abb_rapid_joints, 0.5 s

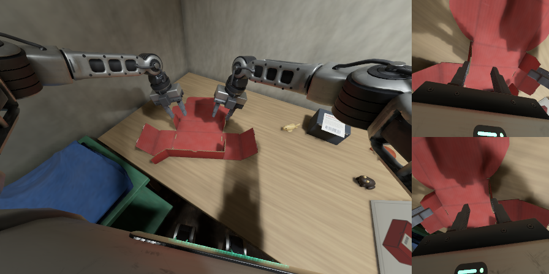R joints 87 3 -104 51 -72 67 -143, 546 27 81, -2 26 -96, 11 -96 -26, 50. L joints 91 42 -109 79 -72 63 -143, 524 209 82, 3 -27 -96, 11 -96 27, 50. Torso joints 413. Base. Head 10 52. Camera 112 13 479, 61 11 -79, 18 -98 0
T_ROB_R: MoveAbsJ [86.6,3.4,-103.7,51.1,-71.7,67.2,-142.7], vmax, fine, tool0;
T_ROB_R: g_MoveTo 50.0;
T_ROB_L: MoveAbsJ [91.2,42.3,-108.6,78.5,-72.2,62.8,-143.2], vmax, fine, tool0;
T_ROB_L: g_MoveTo 49.7;
Set_torso [412.6];
Set_base [0.0,0.0,0.0];
Set_head [10.3,51.9];

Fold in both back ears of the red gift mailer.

T_ROB_R: MoveAbsJ [76.3,6.5,-94.7,48.8,-62.0,57.5,-156.8], vmax, fine, tool0;
T_ROB_L: MoveAbsJ [79.2,44.8,-100.0,74.5,-56.1,53.0,-160.7], vmax, fine, tool0;
Set_base [0.1,0.0,0.0];
